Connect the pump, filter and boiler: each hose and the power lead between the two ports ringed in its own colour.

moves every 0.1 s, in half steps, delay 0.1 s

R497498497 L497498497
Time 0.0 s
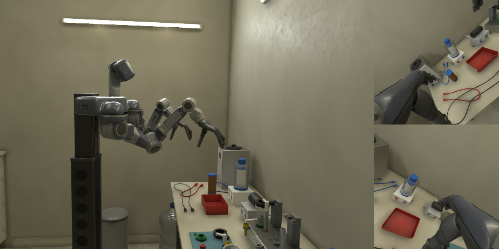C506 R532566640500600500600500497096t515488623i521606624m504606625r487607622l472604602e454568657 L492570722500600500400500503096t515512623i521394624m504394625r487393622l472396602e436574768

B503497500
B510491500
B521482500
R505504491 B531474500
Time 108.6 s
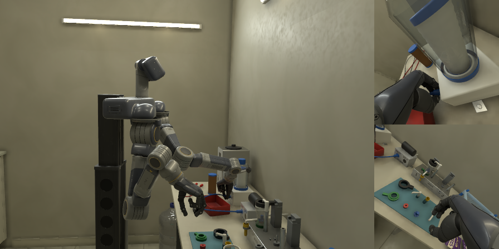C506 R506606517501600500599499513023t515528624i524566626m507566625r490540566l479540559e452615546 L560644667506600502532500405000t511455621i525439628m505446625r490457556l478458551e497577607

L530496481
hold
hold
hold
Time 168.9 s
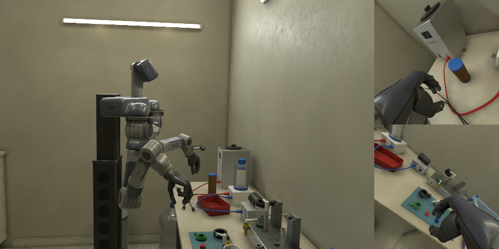C506 R495607547501600500599499513023t515528624i524566626m507566625r490540566l479540559e440615577 L514619709500600500456500410024t515473624i523434625m506434625r490460566l479461559e452576627

hold
hold
hold
Le496510505
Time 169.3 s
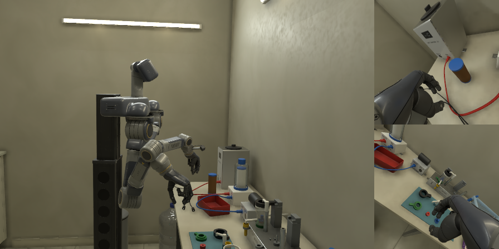C506 R495607547501600500599499513023t515528624i524566626m507566625r490540566l479540559e440615577 L514619709499600500456500410024t515473624i523434625m506434625r490460566l479461559e452576627

Le485536521
Le475560539
Le472568547
Le476566553
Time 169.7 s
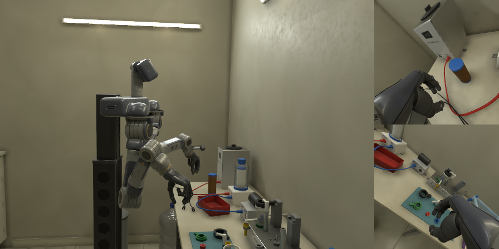C506 R495607547501600500599499513023t515528624i524566626m507566625r490540566l479540559e440615577 L514619709500600500456500410024t515473624i523434625m506434625r490460566l479461559e448583631

Le479562555
L497500503e482558561
Le484554565
Le487550568
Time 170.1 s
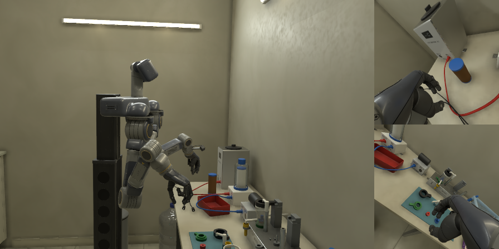C506 R495607547501600500599499513023t515528624i524566626m507566625r490540566l479540559e440615577 L514619709500600500456500410024t515473624i523434625m506434625r490460566l479461559e443597644

Le490546570
Le493542573
Le497538574
L504500493499506502500e499532568
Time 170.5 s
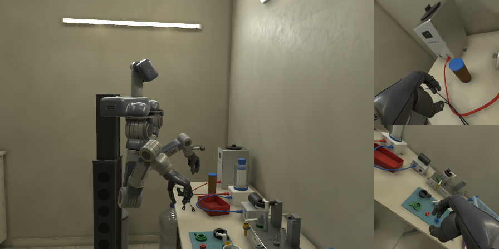C506 R495607547501600500599499513023t515528624i524566626m507566625r490540566l479540559e440615577 L514619709500600500456500410024t515473624i523434625m506434625r490460566l479461559e440609663

L513502479499514502500e502520547
L524506463497524500500e503510524
L536508446497534500500e505506515
L542508436496540502500e511506512
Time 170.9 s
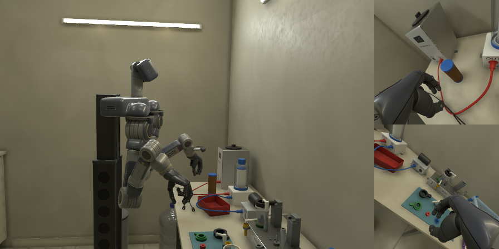C506 R495607547501600500599499513023t515528624i524566626m507566625r490540566l479540559e440615576 L520620701499600499441499420024t515473624i523434625m506434625r490460566l479461559e440612671

L543510429494544500500
L539514420493544499500
L535514414491542498500
L520516409488536495500
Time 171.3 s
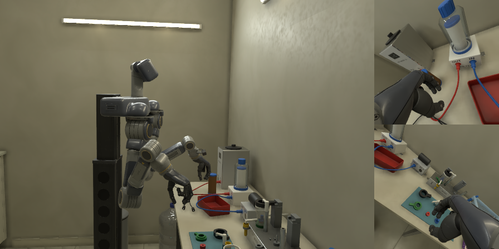C506 R495607547501600500599499513023t515528624i524566626m507566625r490540566l479540559e440615577 L529623683497600495418495443024t515473624i523434625m506434625r490460566l479461559e442612671

L500518405485530495500
L493510423485518493500e499520578
L488504456491508492500e540530650
L479508482497502497500e553516653
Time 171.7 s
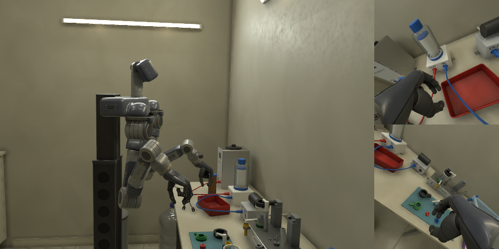C506 R495607547501600500599499513023t515528624i524566626m507566625r490540566l479540559e440615576 L529626666501599487410495457024t515473624i523434625m506434625r490460566l479461559e444616688

L475512492e539500608
L478508489497500500500e523496565
L479504482496500499500e514496541
L479504482497500497500e511496530
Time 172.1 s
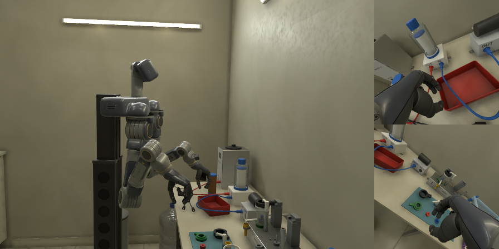C506 R495607547501600500599500513023t515528624i524566626m507566625r490540566l479540559e440615577 L525628663501599486410495457024t515473624i523434625m506434625r490460566l479461559e449616703

L480504483497500497500e509496526
L473508477497504497500e508494528
L448516453498514496500e508492533
L432522441502522494500e505492528
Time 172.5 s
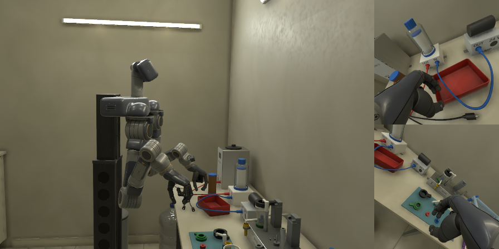C506 R495607547500600500599500513023t515528624i524566626m507566625r490540566l479540559e440615577 L518630656503599484408497462024t515473624i523434625m506434625r490460566l479461559e452614712

L435526444505526494500e501494520
L450532457507524495500e500496516
L467536477505520497500e499494520
L480534493504514498500e496494523
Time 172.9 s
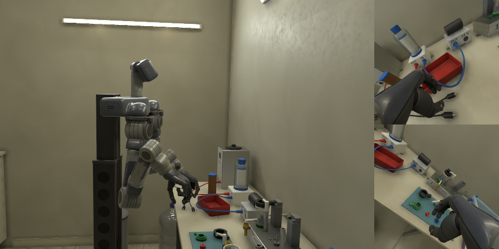C506 R495607547501600500599499513023t515528624i524566626m507566625r490540566l479540559e440615577 L507636646505599487403502477024t515473624i523434625m506434625r490460566l479461559e452613715

L489528504e496494517
L496518507e495496512
hold
hold
